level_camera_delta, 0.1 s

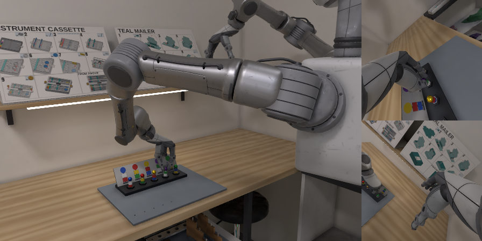R 150 45 1183, 0 100 0, -73 0 69, 104, tips 9 -10 133, 25 112 135, 7 113 135, -11 113 131. L -70 432 1074, 0 100 0, -79 0 -61, 5, tips 17 -40 134, 26 -60 135, 6 -62 135, -11 -47 60. Base. Camera 497, -1 23 97, 100 2 0

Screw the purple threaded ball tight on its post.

R500500500500500500500t500500500 L497502499499515499495t498496498i500501499m500503499r500501501 B500500500
